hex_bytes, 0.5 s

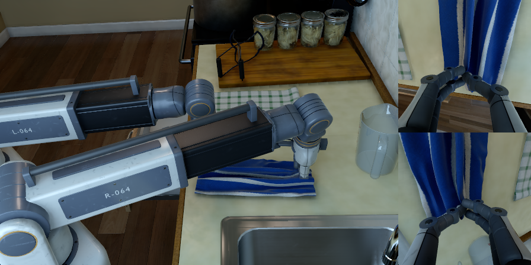R 210 733 781, 7 93 37, 9 -37 92, 0, tips 0 -5 143, 12 3 144, -12 7 145. L -12 732 807, 8 97 22, -9 23 -97, 0, tips 0 4 143, 12 -7 146, -12 -5 145. Camera 1693, -4 61 79, 100 7 0

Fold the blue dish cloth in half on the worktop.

81088985A7DA7F57FDFFF8008008008008008008008008007F377284A8B57E77F3FFF800800800800800800800800800
